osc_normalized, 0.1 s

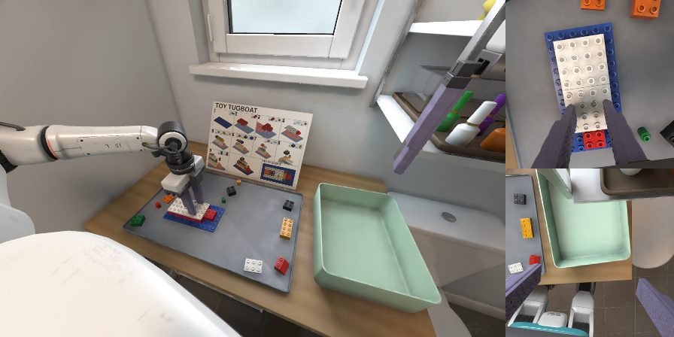R 427 -111 357, 0 0 -100, 0 -100 0, 128. L 344 390 54, 0 0 -100, 97 26 0, 37. Base. Head 31 40. Camera 143 45 513, 65 40 -64, 52 -85 0

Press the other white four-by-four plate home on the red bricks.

[0.000, 0.000, 0.000, 0.000, 0.000, 0.000, -1.00, 0.000, 0.000, 0.000, 0.000, 0.000, 0.000, 0.43, 0.000, 0.000, 0.000, 0.000, 0.000]
